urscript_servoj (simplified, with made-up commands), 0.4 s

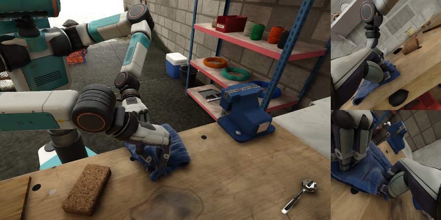R joints 101 27 -91 63 100 -50 -31, 736 -72 188, 21 -5 -98, 49 87 6, 8, tips 15 31 122, 22 56 121, 4 53 126, -13 48 119, -28 49 106. L joints 120 27 -132 108 164 34 -48, 629 -45 181, 47 -39 -79, -62 50 -61, 0, tips 15 -40 123, 21 -53 121, 5 -50 123, -13 -47 119, -28 -50 106. Torso joints 276. Camera 914 -318 566, -44 69 -58, 84 55 2
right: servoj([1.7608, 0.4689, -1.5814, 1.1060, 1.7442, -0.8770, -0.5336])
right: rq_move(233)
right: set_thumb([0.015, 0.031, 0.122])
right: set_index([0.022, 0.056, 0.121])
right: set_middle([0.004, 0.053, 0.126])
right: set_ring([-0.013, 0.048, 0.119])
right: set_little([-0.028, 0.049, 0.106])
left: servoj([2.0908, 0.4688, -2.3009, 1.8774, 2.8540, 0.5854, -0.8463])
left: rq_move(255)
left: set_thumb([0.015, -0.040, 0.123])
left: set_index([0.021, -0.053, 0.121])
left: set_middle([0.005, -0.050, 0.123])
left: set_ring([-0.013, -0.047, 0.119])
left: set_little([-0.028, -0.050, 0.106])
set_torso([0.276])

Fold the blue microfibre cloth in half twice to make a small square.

right: servoj([1.7602, 0.4684, -1.5813, 1.1046, 1.7446, -0.8773, -0.5343])
right: rq_move(255)
right: set_thumb([0.021, 0.072, 0.100])
right: set_index([0.019, 0.033, 0.110])
right: set_middle([0.006, 0.035, 0.116])
right: set_little([-0.028, 0.050, 0.106])
left: servoj([2.0881, 0.4803, -2.3036, 1.8918, 2.8461, 0.5925, -0.8492])
left: rq_move(179)
left: set_thumb([0.015, -0.022, 0.122])
left: set_index([0.021, -0.071, 0.123])
left: set_middle([0.004, -0.072, 0.123])
left: set_ring([-0.013, -0.070, 0.120])
left: set_little([-0.028, -0.072, 0.108])
